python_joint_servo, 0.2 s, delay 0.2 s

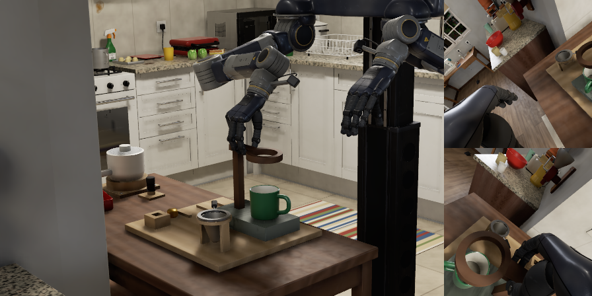R joints 10 73 -81 94 36 -90 76, 502 41 1074, 1 2 -100, 100 3 1, 27, tips 15 25 124, 24 66 125, 6 66 125, -10 43 56, -22 42 51. L joints 88 72 -65 120 70 -86 23, 409 343 1160, 0 0 -100, -100 0 0, 96, tips 15 12 123, 21 -106 124, 4 -106 125, -13 -107 122, -28 -104 102. Torso joints 697. Base. Camera 1707 1436 1525, -61 -76 -24, -77 63 -3
right.servo_j([0.167, 1.268, -1.417, 1.633, 0.632, -1.578, 1.335])
right.gripper.move(0.027)
right.move_thumb(0.015, 0.025, 0.124)
right.move_index(0.024, 0.066, 0.125)
right.move_middle(0.006, 0.066, 0.125)
right.move_ring(-0.010, 0.043, 0.056)
right.move_little(-0.022, 0.042, 0.051)
left.servo_j([1.535, 1.259, -1.138, 2.101, 1.217, -1.507, 0.410])
left.gripper.move(0.096)
left.move_thumb(0.015, 0.012, 0.123)
left.move_index(0.021, -0.106, 0.124)
left.move_middle(0.004, -0.106, 0.125)
left.move_ring(-0.013, -0.107, 0.122)
left.move_little(-0.028, -0.104, 0.102)
torso.move(0.697)
base.move(0.000, 0.000, 0.000)

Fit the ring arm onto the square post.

right.servo_j([0.175, 1.267, -1.415, 1.641, 0.635, -1.570, 1.329])
right.gripper.move(0.032)
right.move_thumb(0.015, 0.022, 0.125)
right.move_index(0.024, 0.070, 0.126)
right.move_middle(0.006, 0.070, 0.126)
right.move_ring(-0.011, 0.043, 0.055)
